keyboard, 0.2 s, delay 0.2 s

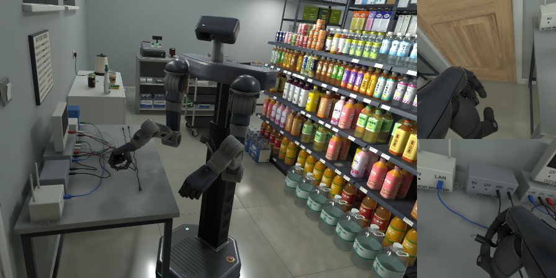R -337 666 1189, -5 94 -34, -99 -2 10, 0, tips 19 36 105, 19 56 107, 7 45 63, -10 43 56, -22 42 50. L -13 598 937, -25 94 23, 66 -1 75, 9, tips 18 -30 106, 18 -64 108, 6 -44 74, -10 -40 66, -21 -40 59. Base. Camera 752, 4 37 93, 99 -10 0

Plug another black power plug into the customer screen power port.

R> a29 r8 w28 e8 j1 thumb 0 -1 1 index 0 1 1
